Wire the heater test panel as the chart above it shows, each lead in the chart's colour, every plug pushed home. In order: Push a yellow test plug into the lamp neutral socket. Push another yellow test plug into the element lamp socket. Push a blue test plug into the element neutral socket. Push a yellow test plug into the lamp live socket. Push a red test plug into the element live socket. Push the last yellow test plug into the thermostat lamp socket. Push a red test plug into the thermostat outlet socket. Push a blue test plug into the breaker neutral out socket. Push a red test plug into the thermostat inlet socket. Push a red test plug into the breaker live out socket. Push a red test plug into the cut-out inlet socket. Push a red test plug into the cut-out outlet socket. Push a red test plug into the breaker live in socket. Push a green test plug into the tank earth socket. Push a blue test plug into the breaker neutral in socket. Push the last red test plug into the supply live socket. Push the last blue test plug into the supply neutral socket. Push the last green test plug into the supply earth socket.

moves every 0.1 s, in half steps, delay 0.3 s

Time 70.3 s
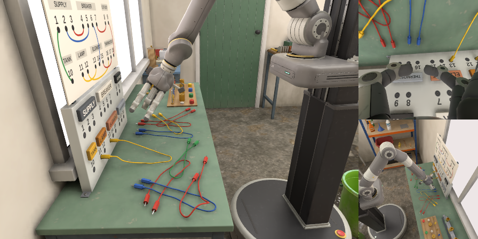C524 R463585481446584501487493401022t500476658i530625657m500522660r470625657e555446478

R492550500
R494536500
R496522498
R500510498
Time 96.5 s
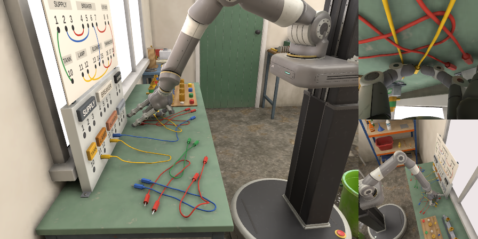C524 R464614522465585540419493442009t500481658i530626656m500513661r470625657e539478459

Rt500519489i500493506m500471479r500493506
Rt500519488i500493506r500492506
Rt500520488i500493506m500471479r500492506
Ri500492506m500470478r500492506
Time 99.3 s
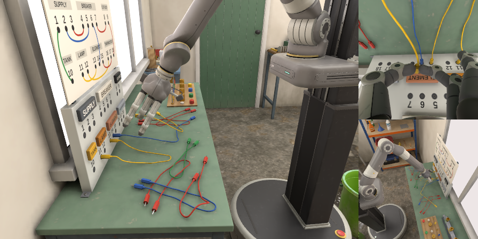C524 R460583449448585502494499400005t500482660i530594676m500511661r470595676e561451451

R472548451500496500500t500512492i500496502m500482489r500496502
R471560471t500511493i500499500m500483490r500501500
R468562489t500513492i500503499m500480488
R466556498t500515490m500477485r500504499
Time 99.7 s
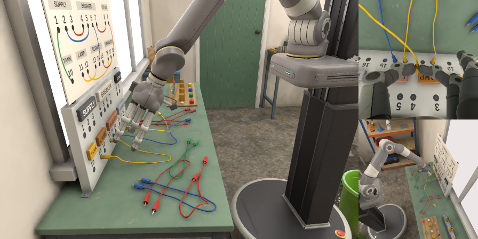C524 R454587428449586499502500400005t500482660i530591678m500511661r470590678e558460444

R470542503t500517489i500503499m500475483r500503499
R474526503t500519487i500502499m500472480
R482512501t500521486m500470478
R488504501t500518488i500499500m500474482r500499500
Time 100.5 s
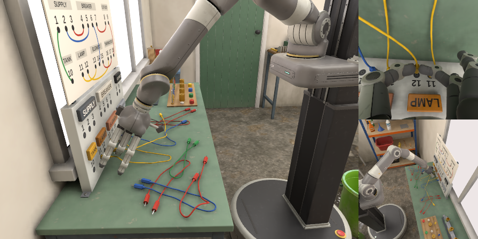C524 R443603426448586499502500400005t500482660i530593677m500511661r470593677e548475443

hold
Ri500503499r500503499
R496498500502496500500
R492496500502492500500
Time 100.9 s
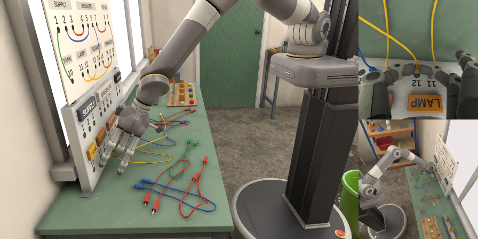C524 R443603426448586499502500400005t500482660i530592677m500511661r470592677e548475443

R490496500
R492498500
R492502500
R490502500
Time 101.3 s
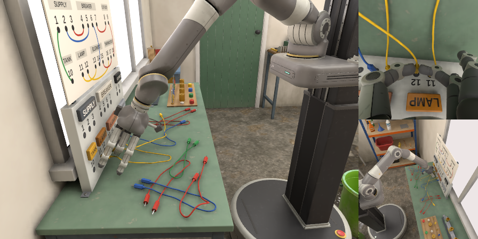C524 R442602426448586497506500400005t500482660i530594677m500511661r470594676e547475445

R490500500
R492498500
R492496500t500512492
R490498498t500514491i500501499m500480487
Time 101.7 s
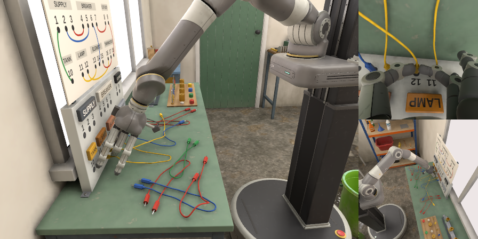C524 R440603426449586498505500400005t500482660i530594677m500511661r470594676e546476445

R488498497t500516490m500477485
R486496499t500518488m500474482r500501500
R484496497t500520487m500472479
R482496497t500521485m500469476
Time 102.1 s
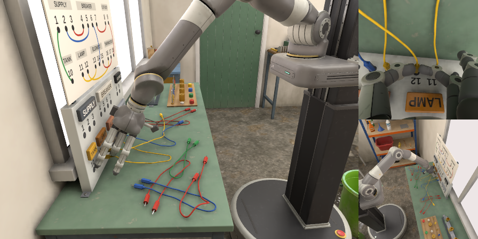C524 R439603426449586497506501400005t500482659i530594676m500511661r470594676e546477446

hold
hold
R484496497
Rt500519487m500472479
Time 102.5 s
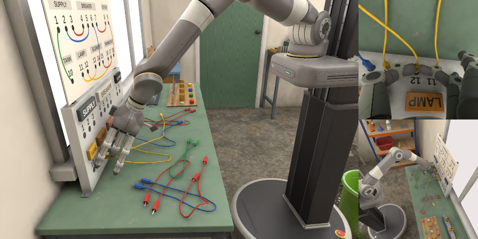C524 R439602426449586496508501400004t500483659i530595676m500510661r470594677e545477447

R490498498500504500500t500509495m500486492r500500499
R498498500500502500500t500499500m500499500r500501500
R502498500500500500500t500498500m500502500r500501500
Rt500496500m500503500
R508504500500496502500t500495500m500505500r500499500
R518508501500488504500i500511494m500507500r500507497
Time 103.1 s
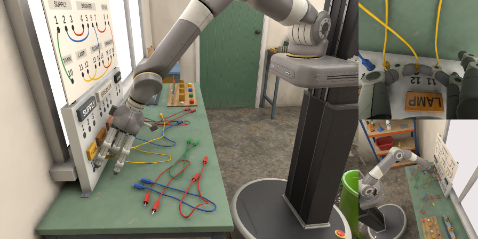C524 R439602426449586496510501400005t500482659i530595676m500510661r470595677e545476448

R522510501498482504500t500499499i500520489m500506499r500520488
R518512501498480504500i500520488r500523486
R510510500498486502500t500501499i500518488m500501499r500519487
Rt500501499i500512491r500513490
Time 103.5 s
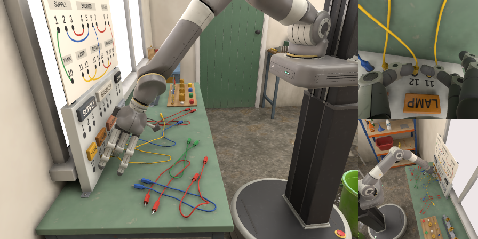C524 R442603426448585491518501402015t500478659i530604671m500517661r470602674e544474451

Rr500508493
R502500500t500502500i500504496m500498500r500505495
Rt500505500m500495500
hold
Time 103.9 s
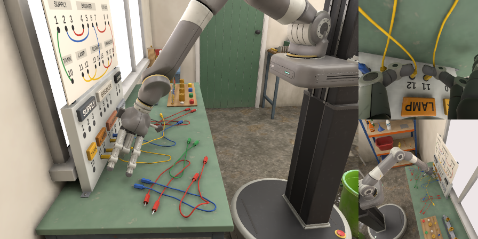C524 R443605425447584487524500403016t500479658i530623659m500518660r470622659e543473454

Rt500504500m500496500
Rt500503498i500499501m500495497r500499501
Rt500500499i500501500m500499500r500501500
Rt500502499i500500501m500496499r500500501
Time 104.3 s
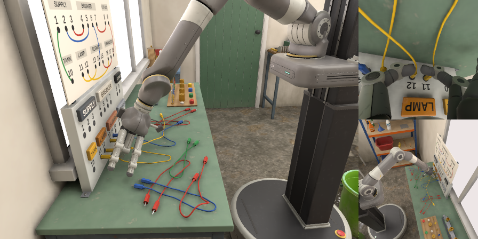C524 R443605426448584487524500403007t500483658i530624657m500514660r470624657e543473454

R496498500t500500501i500501500m500501502r500501500
R490498500t500502499i500498501m500497499r500498501
R486498499t500500501i500499500m500500501r500499500
R484500499i500501499m500496500r500501499
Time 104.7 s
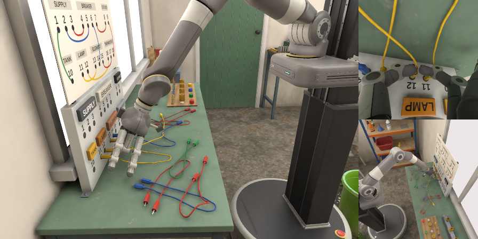C524 R443605426448584487524500403003t500484657i530625657m500511659r470625657e543474454

R482498501500500502500t500500501m500496501
R476496501
R472496499m500495500
R472496499t500505498i500497503m500491495r500501499
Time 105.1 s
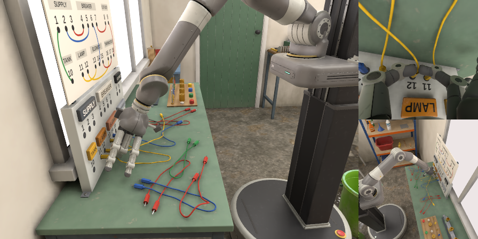C524 R441605425448584487524500403001t500485657i530625657m500509660r470621660e542475455

R474496497t500512494i500493506m500481487r500498502
R474496497t500518489i500493506m500472478r500494505
Ri500492506m500473480r500492506
Rt500516491i500492506r500491507
